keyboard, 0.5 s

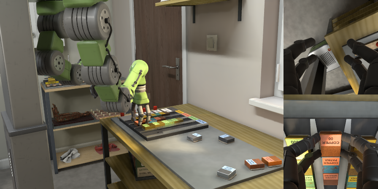R -24 450 1361, 0 100 0, -45 0 89, 34, tips 19 -25 146, 18 26 146, -18 25 146, -18 -26 146. L -237 367 1599, 0 100 0, 100 0 -5, 58, tips 18 38 147, 18 -37 147, -18 -37 147, -18 36 147. Base. Camera 498, -1 23 97, 100 4 0

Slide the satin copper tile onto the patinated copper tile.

R> d5 w2 x15 thumb 0 -8 4 index 0 11 6 middle 0 13 7 ring 0 -12 6
